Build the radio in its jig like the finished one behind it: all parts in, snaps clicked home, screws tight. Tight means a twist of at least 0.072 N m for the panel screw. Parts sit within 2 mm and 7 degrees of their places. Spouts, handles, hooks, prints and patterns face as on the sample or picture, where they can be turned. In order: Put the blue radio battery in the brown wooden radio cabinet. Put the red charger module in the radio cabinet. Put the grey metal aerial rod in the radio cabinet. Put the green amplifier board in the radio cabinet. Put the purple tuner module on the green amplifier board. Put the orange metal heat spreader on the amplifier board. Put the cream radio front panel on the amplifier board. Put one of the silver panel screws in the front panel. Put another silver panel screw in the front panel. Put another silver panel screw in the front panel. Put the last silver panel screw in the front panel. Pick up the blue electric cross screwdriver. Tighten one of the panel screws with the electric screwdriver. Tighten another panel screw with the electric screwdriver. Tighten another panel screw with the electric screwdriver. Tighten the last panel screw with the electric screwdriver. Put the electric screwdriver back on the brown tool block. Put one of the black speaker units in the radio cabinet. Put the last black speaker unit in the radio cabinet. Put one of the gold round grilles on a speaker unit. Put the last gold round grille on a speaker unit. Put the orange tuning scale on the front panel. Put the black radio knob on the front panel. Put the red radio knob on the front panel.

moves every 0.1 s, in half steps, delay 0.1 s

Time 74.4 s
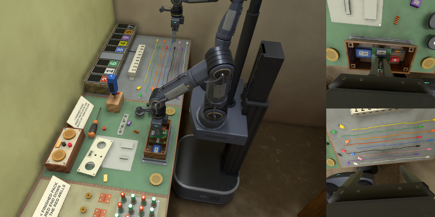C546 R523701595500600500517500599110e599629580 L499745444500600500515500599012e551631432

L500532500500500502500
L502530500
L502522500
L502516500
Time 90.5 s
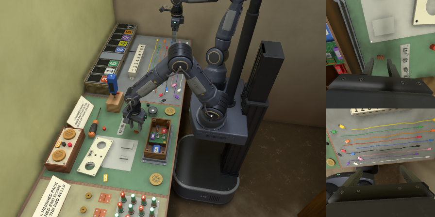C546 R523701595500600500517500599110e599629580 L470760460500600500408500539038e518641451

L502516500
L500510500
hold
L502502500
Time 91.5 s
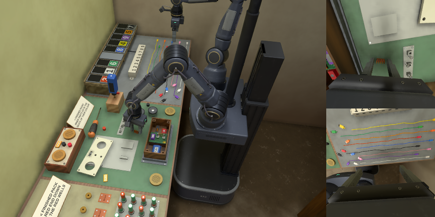C546 R523701595500600500517500599110e599629580 L470764460500600500408500539037e516642452

hold
hold
hold
L500494500
L500486500
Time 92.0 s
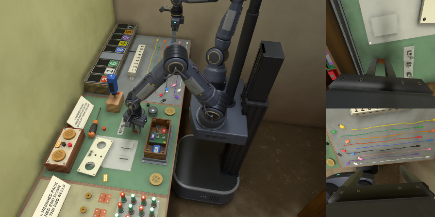C546 R523701595500600500517500599110e599629580 L470764460500600500408500539023e516642452

L504470498
L510448497500498500500
L527434491500494500500
L548426482500490500500
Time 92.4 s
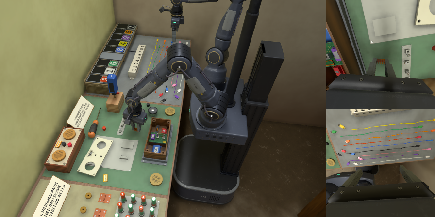C546 R523701595500600500517500599110e599629580 L470758460500600500408500539023e520639450

L569434476500486500500
L581452472500482498500
L587470470500482498500
L591482469500482498500
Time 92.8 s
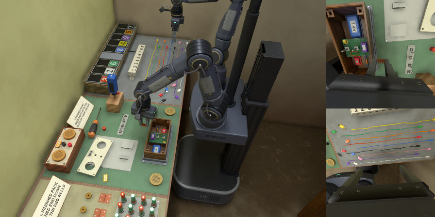C546 R523701595500600500517500599110e599629580 L486744454500600500404500527023e544630441

L579494473500484500500
L560502480500486500500
L540508486
L523508490500494498500
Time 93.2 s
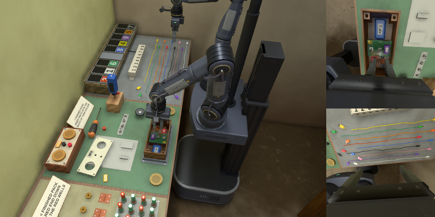C546 R523701595500600500517500599110e599629580 L501743449499600500401499517023e555629434

L513506495
L506506499
hold
hold
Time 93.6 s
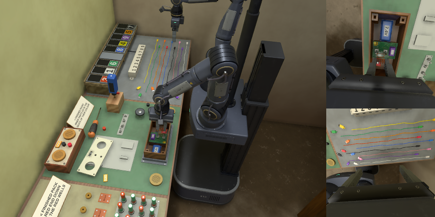C546 R523701595500600500517500599110e599629580 L503744448500600500401500515023e555629434

L502500500
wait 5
L502502500
L502508502
L502522500
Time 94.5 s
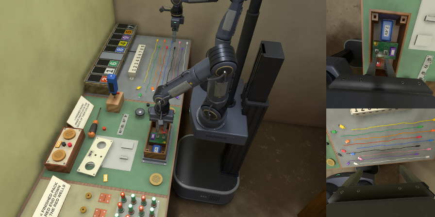C546 R523701595500600500517500599110e599629580 L503745448500600500401500515023e555629434

L500532500
L500532500498500502500
L502526500
L502516498
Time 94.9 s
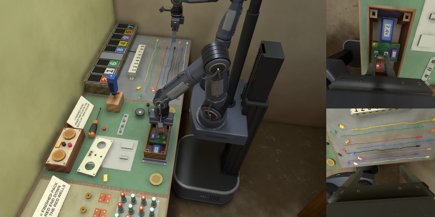C546 R523701595500600500517500599110e599629580 L503751449500600499401500515023e547630438

L502510498
L502506500
L502504500
hold
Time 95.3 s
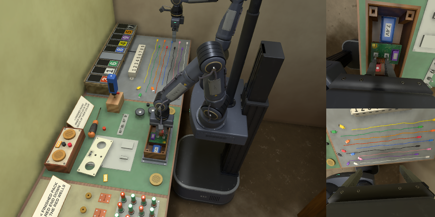C546 R523701595500600500517500599110e599629580 L503754449500600499401500515023e546630439

hold
hold
L502500500500500500510
L502500500500500500507
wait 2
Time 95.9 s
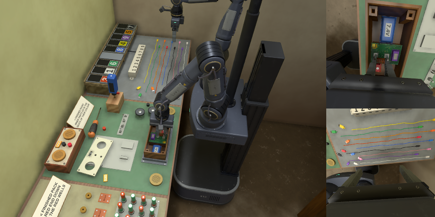C546 R523701595500600500517500599110e599629580 L503754449500600499401500515023e545630439

hold
hold
L500496498
L500490498
L502482500
